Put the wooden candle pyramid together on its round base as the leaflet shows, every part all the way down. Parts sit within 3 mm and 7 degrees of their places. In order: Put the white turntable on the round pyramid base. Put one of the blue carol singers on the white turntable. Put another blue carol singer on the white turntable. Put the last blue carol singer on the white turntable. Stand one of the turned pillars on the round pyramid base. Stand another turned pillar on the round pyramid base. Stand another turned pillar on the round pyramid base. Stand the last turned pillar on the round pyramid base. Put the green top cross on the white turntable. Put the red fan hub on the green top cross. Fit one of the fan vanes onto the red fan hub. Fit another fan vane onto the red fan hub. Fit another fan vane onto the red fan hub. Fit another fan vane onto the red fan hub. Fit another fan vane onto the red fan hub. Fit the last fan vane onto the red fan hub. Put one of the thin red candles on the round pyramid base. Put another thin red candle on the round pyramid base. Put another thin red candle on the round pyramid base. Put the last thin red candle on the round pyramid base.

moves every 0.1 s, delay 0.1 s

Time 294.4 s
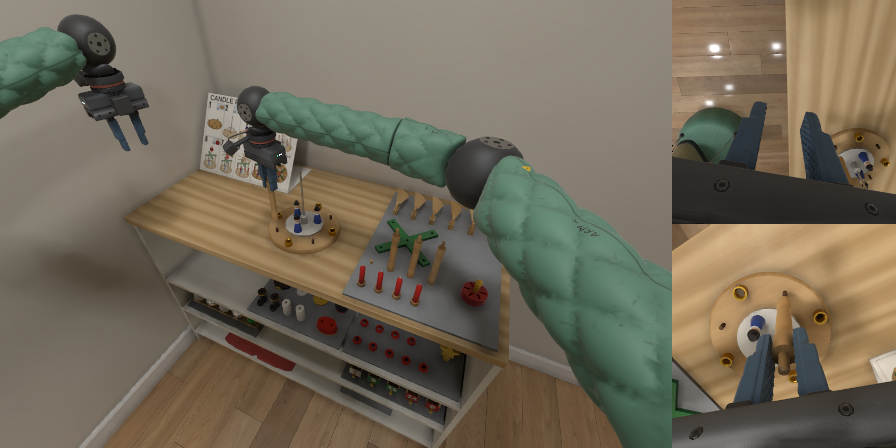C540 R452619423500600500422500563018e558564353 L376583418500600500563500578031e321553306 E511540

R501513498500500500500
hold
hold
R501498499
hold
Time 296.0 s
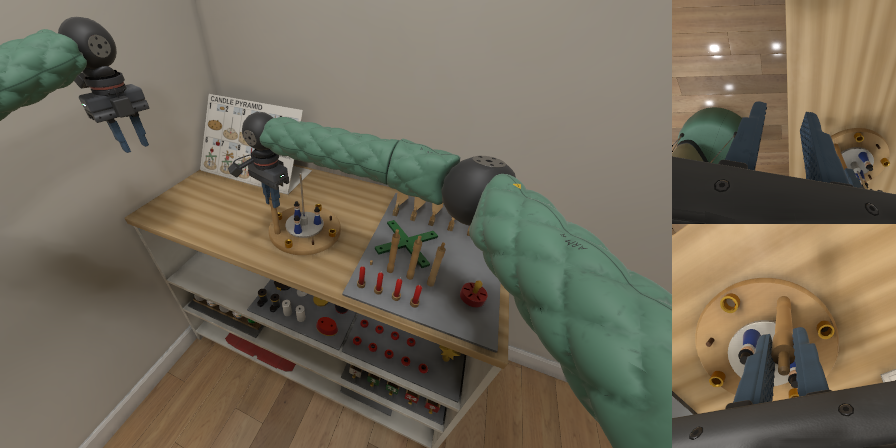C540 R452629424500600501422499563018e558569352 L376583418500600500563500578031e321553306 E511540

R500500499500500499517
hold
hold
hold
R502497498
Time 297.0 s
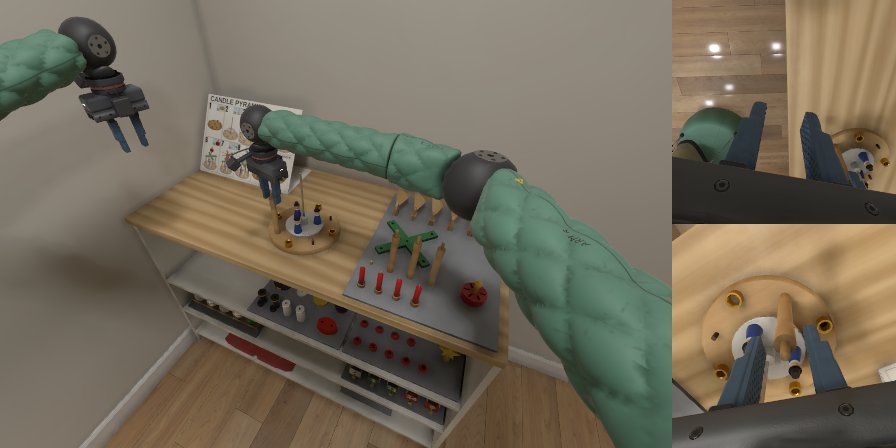C540 R452622423501600501422500563035e559564353 L376583418500600500563500578031e321553306 E511540

R524474488500494501504
R540482483500490500500
R551493477500486500500e549501495
R558500474499484500500e554504492
R559501473499483500500e554506489
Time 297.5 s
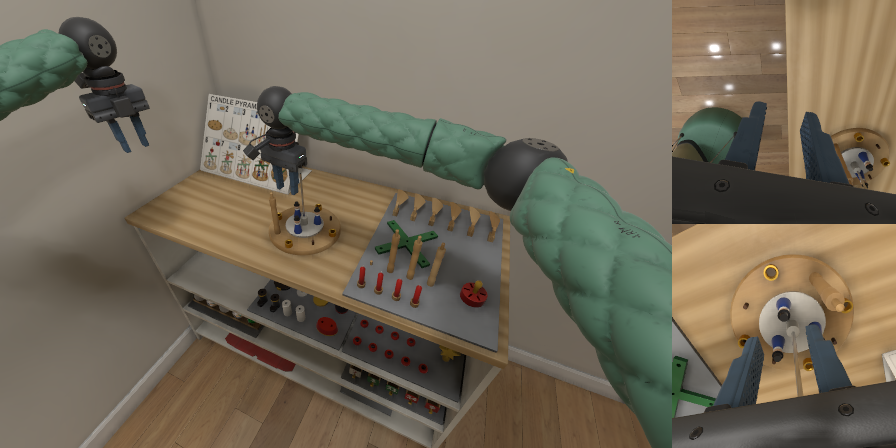C540 R471613415500600501412499548039e585561351 L376583418500600500563500578031e321553306 E511540

R558502472499483500500e553507486
R558502472499483500500e553507483
R558501473499483500500e551504481
R560502473499483499500e551504478
R559501474499484499500e549502476
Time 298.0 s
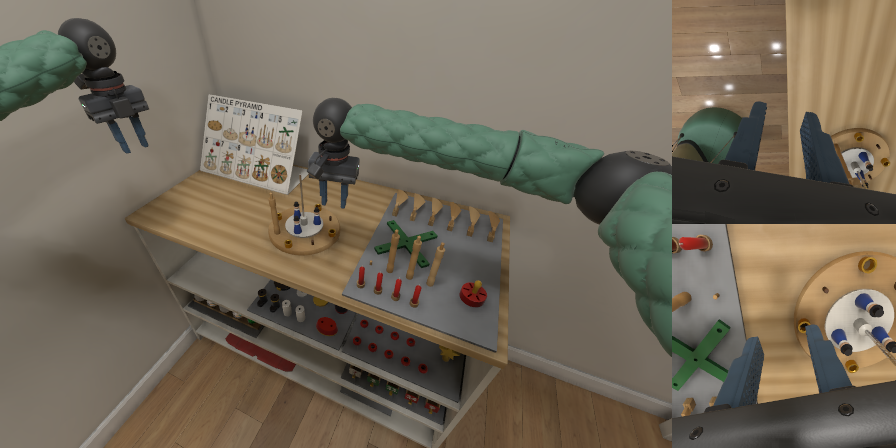C540 R502615401500600501402499518039e617562340 L376583418500600500563500578031e320553306 E511540

R556502474499485500500e545504475
R549501477499486500500e539504476
R543502480499488500500e531503479
R534503484500492500500
R527504488500495500500
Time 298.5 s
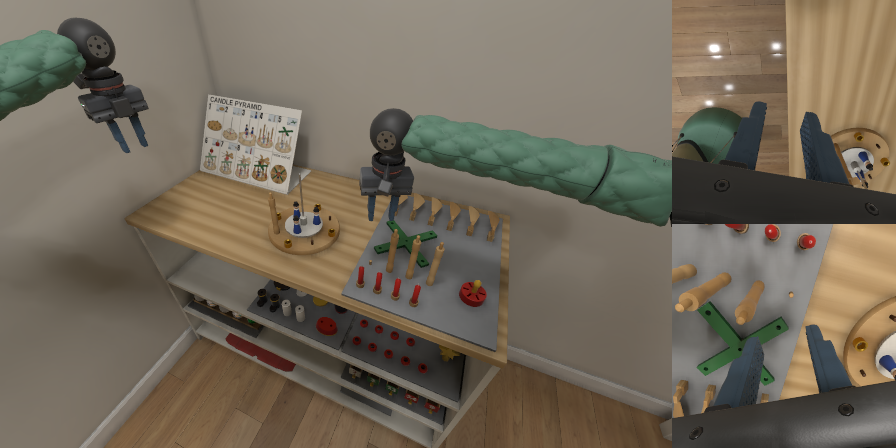C540 R528616390499600500400500493039e640563326 L375583418500600500563500578031e320553306 E511540

R515506493
R507507496
R503505498
hold
hold
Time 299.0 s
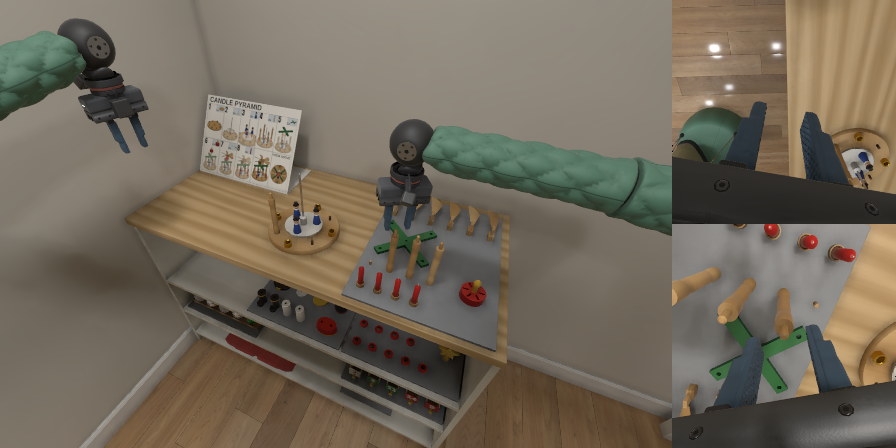C540 R534619388500600500401500490039e643565323 L375583418500600500563500578031e320553306 E511540

hold
hold
R500505498500500499500
R500513498
R500517499
R500518499
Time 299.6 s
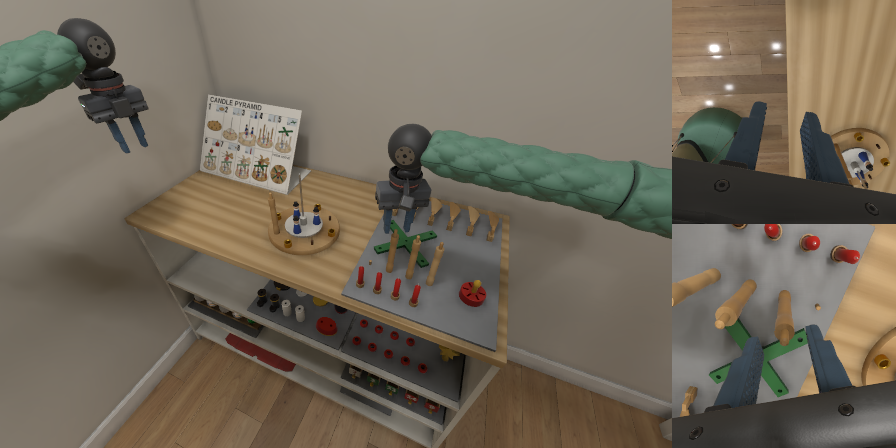C540 R534623387501600500401501490039e643567323 L375583418500600500563500578031e320553307 E511540

R500515499
R501512498
R501507499
R501504499500500500462
R501501499e495500504
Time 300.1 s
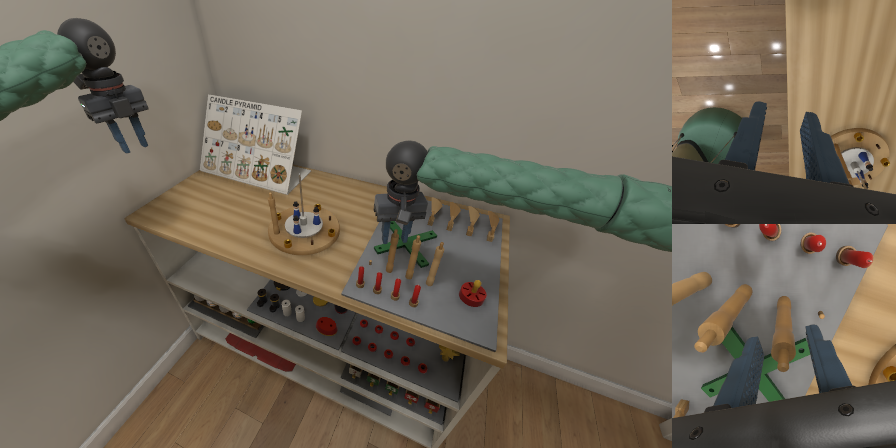C540 R533630387501600500401501490039e642570323 L375583418500600500563500578031e320553306 E511540

hold
hold
hold
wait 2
R501491499
R499483499
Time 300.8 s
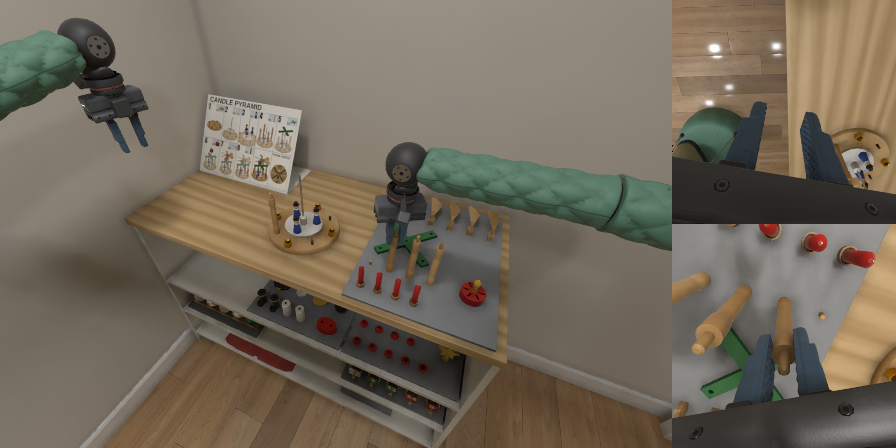C540 R533630387501600500401501490018e642569323 L375583418500600500563500578031e320553306 E511540

R493477502
R484478506
R470486512
R455493518e455499531
R446496523e446499534
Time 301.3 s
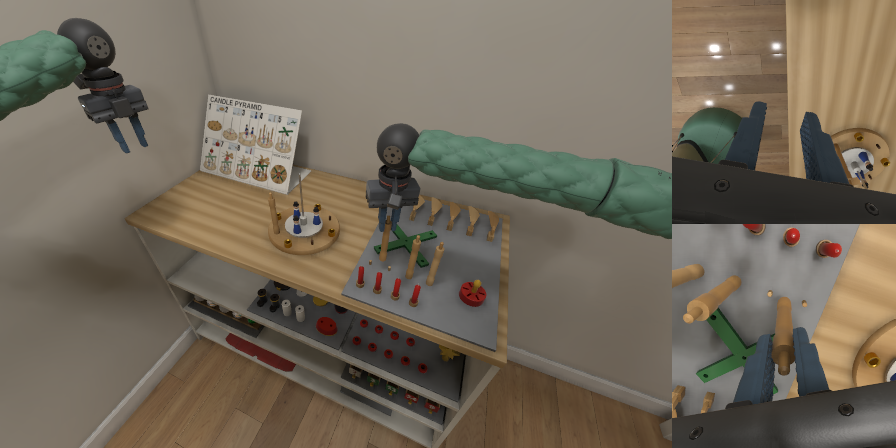C540 R523622392500600500401500490018e631566332 L375583419500600500563500578031e320553307 E511540

R444496524e443500532
R443496523e441503529
R447496522e442503525
R451496520e445502521
R460497517e452502516
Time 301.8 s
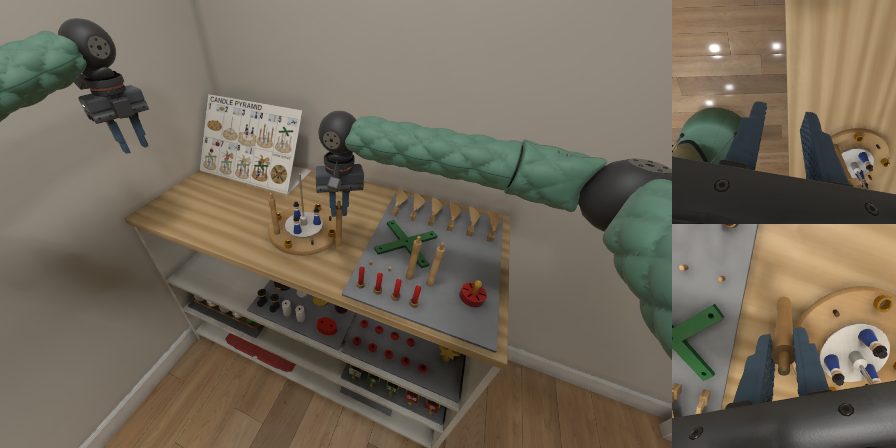C540 R493620405501600499401501490018e602565346 L375583418500600500563500578031e321553306 E511540

R469501513501500501500e462503511
R477505509e469505508
R488507504e478509505
R496507501
R499504499
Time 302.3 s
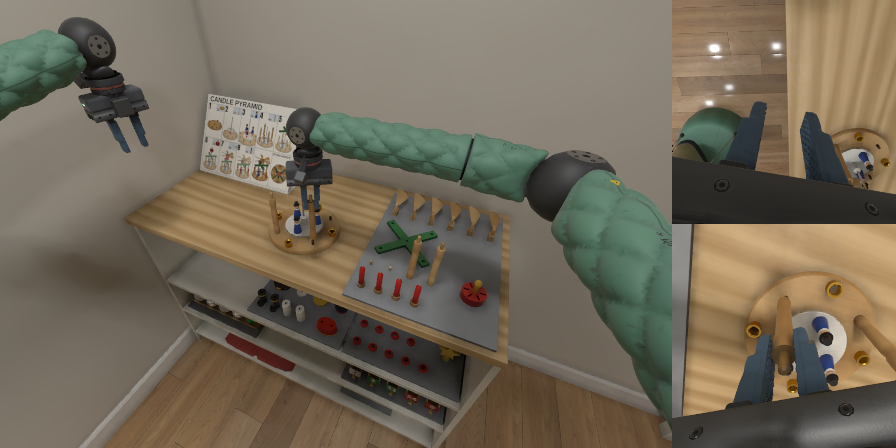C540 R480623411500600500401500490018e591566349 L376583418500600500563500578031e321553306 E511540

hold
R501498499
hold
hold
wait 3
R501498499
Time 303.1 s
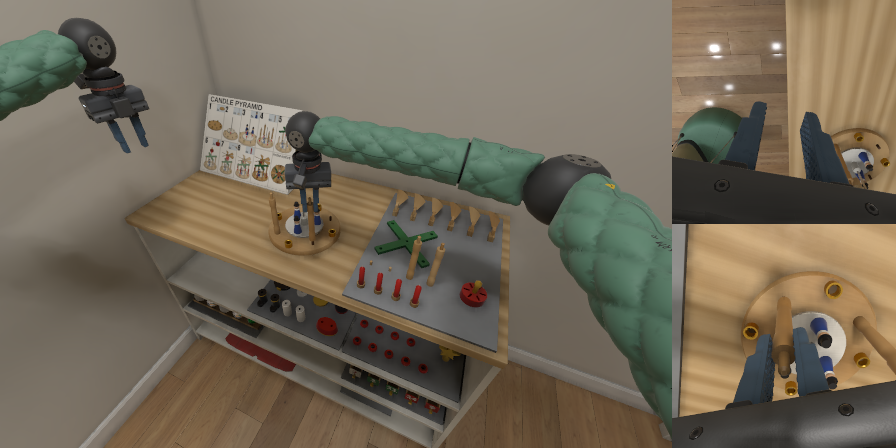C540 R480624411500600500401500490018e591567349 L376583418500600500563500578031e321553306 E511540

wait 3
R501500498
R501502498
R501503499
R501504499
R501506498
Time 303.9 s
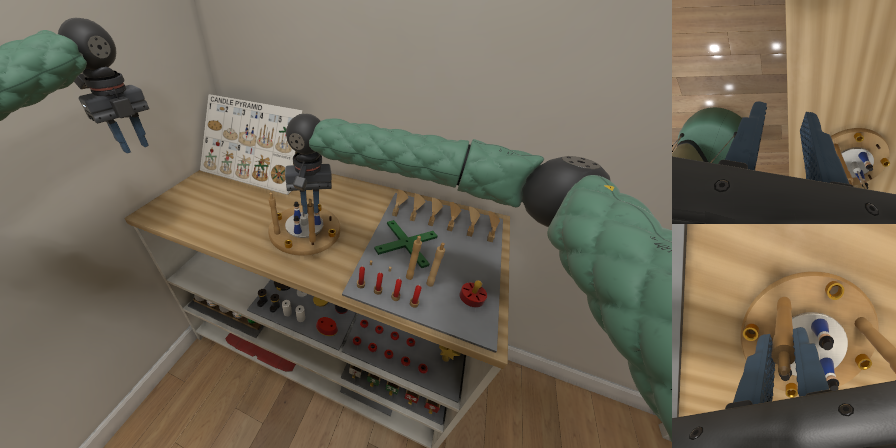C540 R480626411500600500401500490018e591568349 L376583418500600500563500578031e321553306 E511540

R501507499
R500506499
R501505499
R501503498
hold
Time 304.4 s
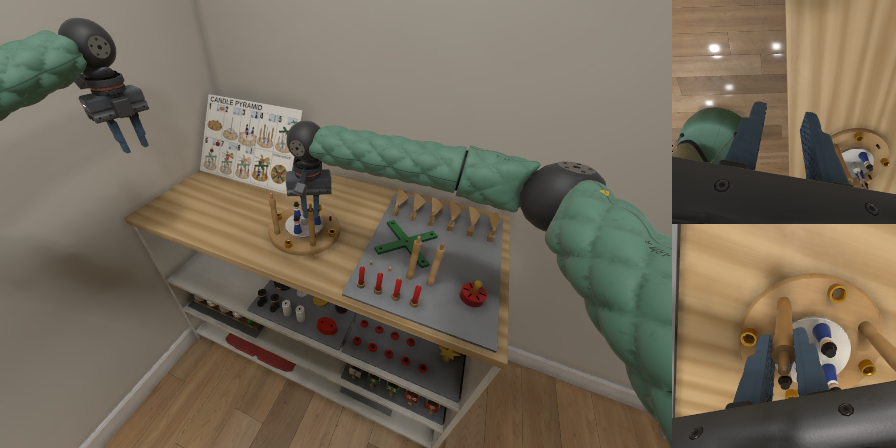C540 R480629411500600500401500490018e591570349 L376583418500600500563500578031e321553306 E511540

hold
R501500499
R501500499499500500516
hold
hold
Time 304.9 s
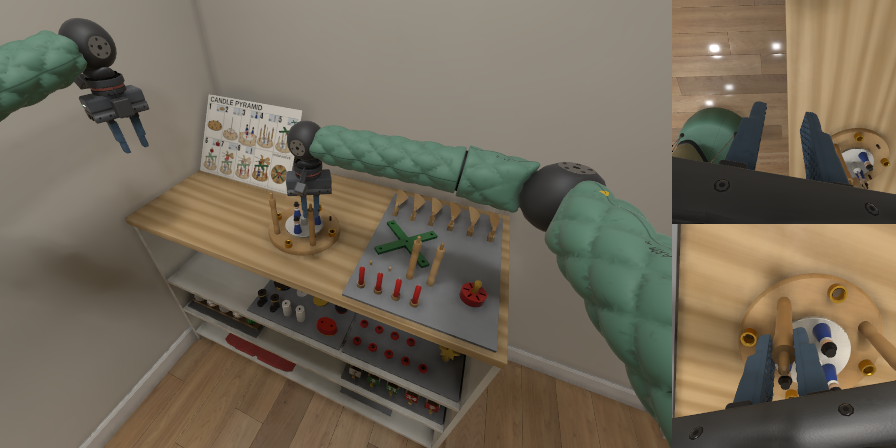C540 R480629411500600499401500490018e591570349 L376583418500600500563500578031e321553306 E511540

hold
R501497498
R501490498
R501483499
R501476499
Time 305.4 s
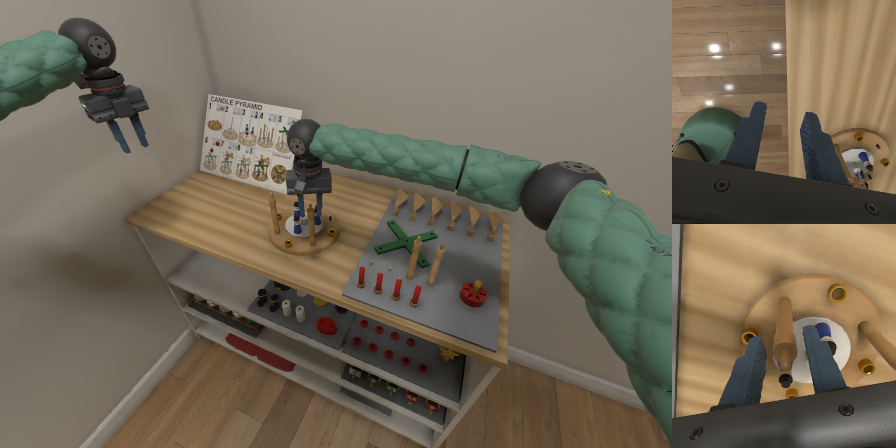C540 R480626411500600499401500490034e591569349 L376583418500600500563500578031e321553306 E511540

R502472497e494487503
R510470494501501500500e503484501
R521471490500503500504
R537483483500504500500
R549494478500505500500
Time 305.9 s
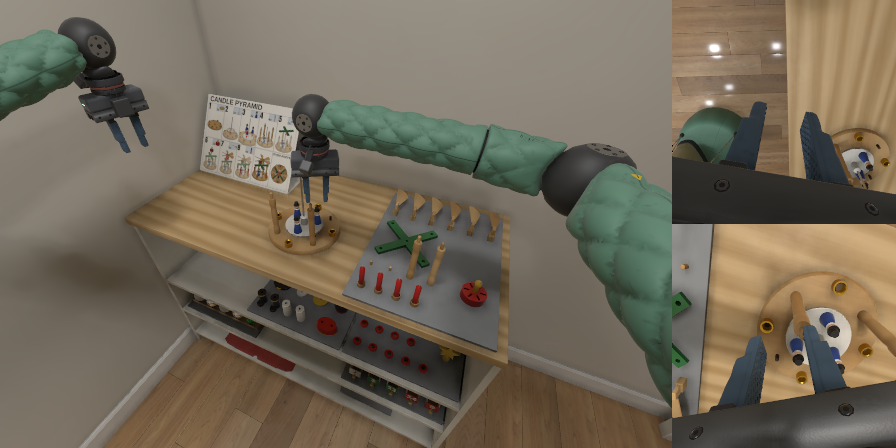C540 R489613407500600500400500494038e602561346 L376583418500600500563500578031e321553306 E511540

R555501476500506500500e546504482
R557502474500507500500
R556501474499507500500
R558502473499507500500
R557502474500506500500e545504471
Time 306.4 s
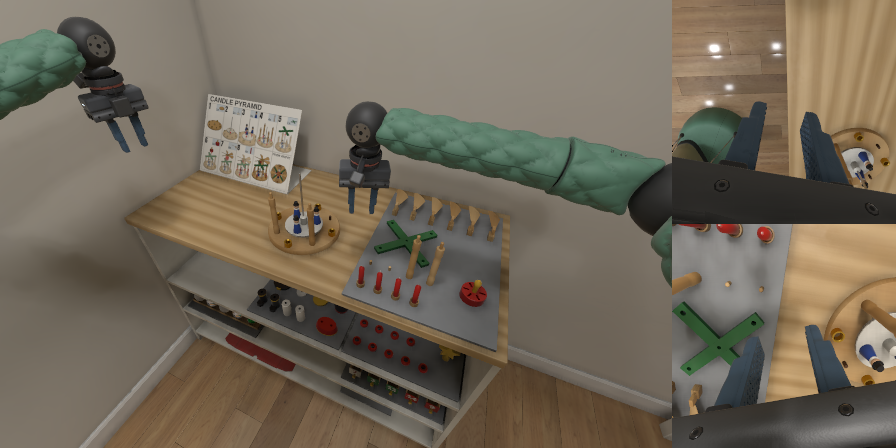C540 R519614394500600500400500506038e630563332 L375583418500600500563500578031e320553306 E511540

R553502476500506500500e541501471
R546501479499506500500
R540502481499505500500
R532503485
R524504489500502500500
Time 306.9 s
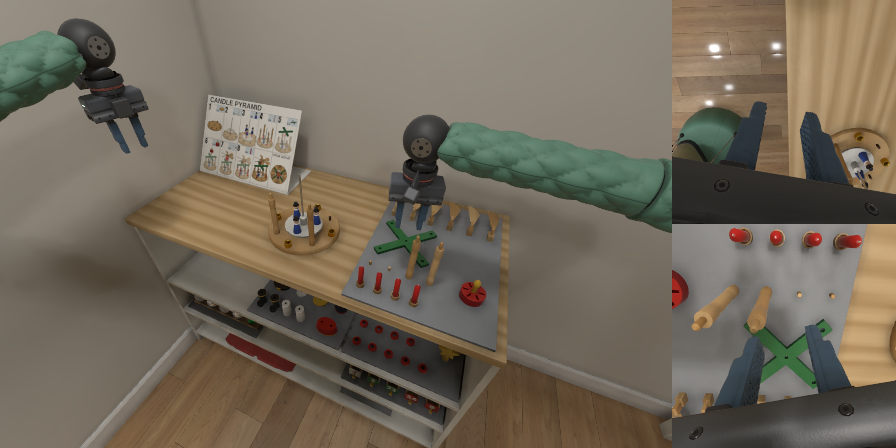C540 R542616383500600500401500515038e650564317 L375583419500600500563500578031e320553307 E511540

R514505493
R506506496
R502504498
R501501499
hold
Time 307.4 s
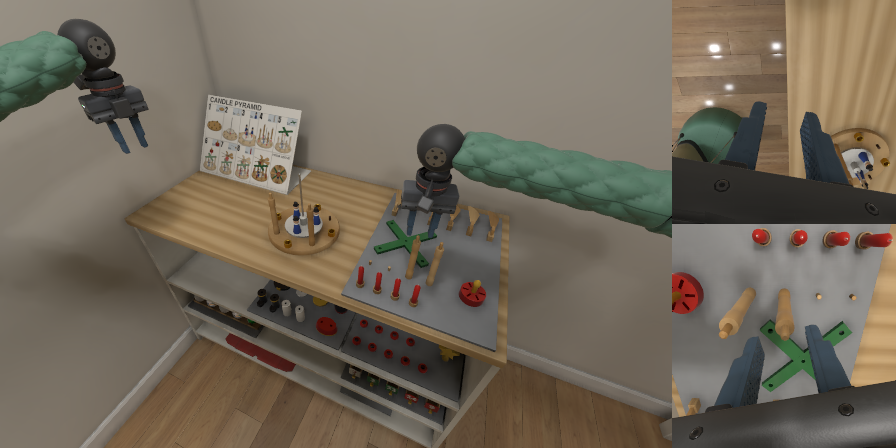C540 R546619382500600500401500516038e653566314 L375583419500600500563500578031e320553307 E511540

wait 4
R500499499
hold
hold
hold
R501506498
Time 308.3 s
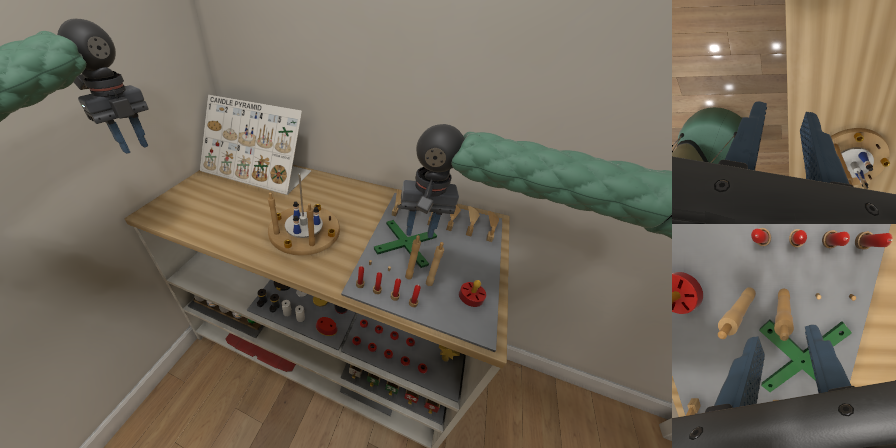C540 R546619382500600500401500516038e653566314 L375583419500600500563500578031e320553307 E511540

R500513498e495506504
R500517499
R501518500
R501517499
R501512499500500500500
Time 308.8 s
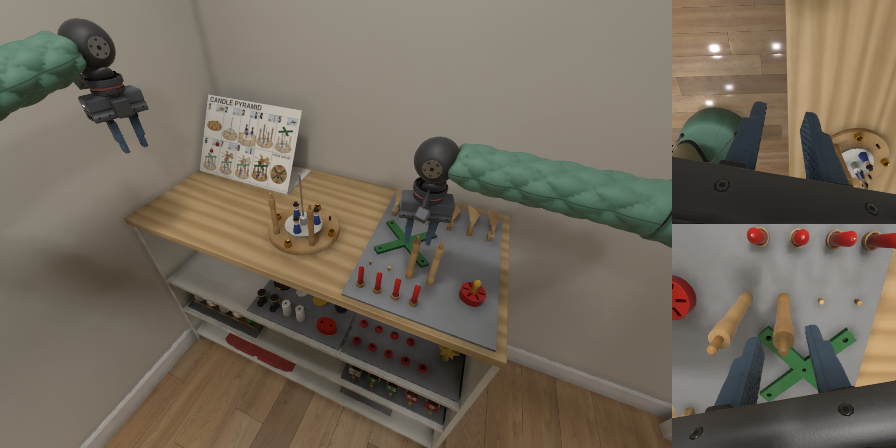C540 R546627382500600500401500516038e653569314 L375583419500600500563500578031e320553307 E511540

R501508499
R501504499500500500462
hold
hold
hold
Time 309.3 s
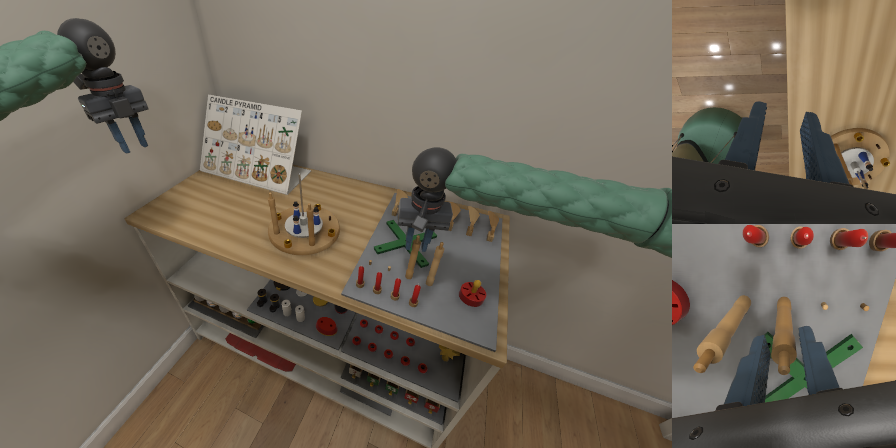C540 R546631382500600500401500516018e653571313 L375583419500600500563500578031e320553307 E511540

R501497499
R501491499
R499483499
R494477503500501500500
R487475510500503500500
